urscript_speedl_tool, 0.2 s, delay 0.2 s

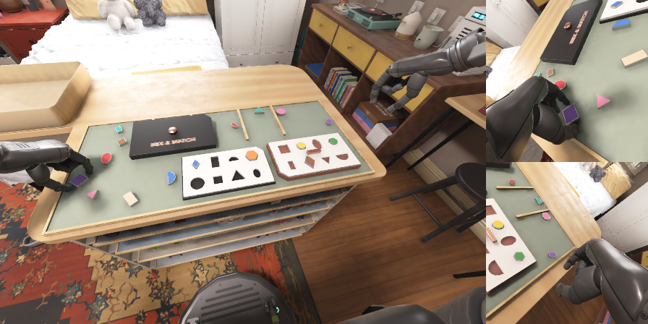R 372 273 405, 0 100 0, -61 0 79, 16, tips 15 25 124, 15 69 126, 6 43 74, -10 40 66, -21 39 60. L -390 392 235, 1 100 -1, -47 0 -88, 24, tips 15 -20 125, 15 -74 126, 6 -43 75, -10 -40 66, -21 -39 59. Base. Camera 417, 3 80 60, 100 -4 0

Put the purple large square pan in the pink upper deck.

speedl(in_tool([0.000, 0.000, 0.000, 0.00, 0.00, 0.00]), a=5) # right
rq_move(212) # right
set_thumb([0.000, 0.000, 0.000]) # right
set_index([0.000, 0.000, 0.000]) # right
set_middle([0.000, 0.000, 0.000]) # right
set_ring([0.000, 0.000, 0.000]) # right
set_little([0.000, 0.000, 0.000]) # right
speedl(in_tool([0.002, 0.000, -0.005, 0.00, 0.00, 0.00]), a=5) # left
rq_move(216) # left
set_thumb([0.000, -0.037, 0.000]) # left
set_index([0.000, 0.031, 0.000]) # left
set_middle([0.000, 0.000, 0.000]) # left
set_ring([0.000, 0.000, 0.000]) # left
set_little([0.000, 0.000, 0.000]) # left
set_base([0.000, 0.000, 0.00])
